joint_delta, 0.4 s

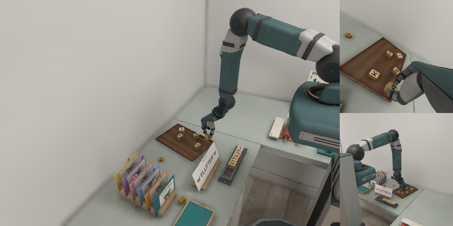R joints 14 68 111 -27 9, 503 -89 66, -13 13 -98, 92 -35 -16, 6, tips 15 31 124, 15 62 125, 7 44 67. Torso joints 868. Camera 146 840 847, 45 -71 -54, -86 -50 -6

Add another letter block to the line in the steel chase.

R549477466751884494t500509497i501491497m500500496
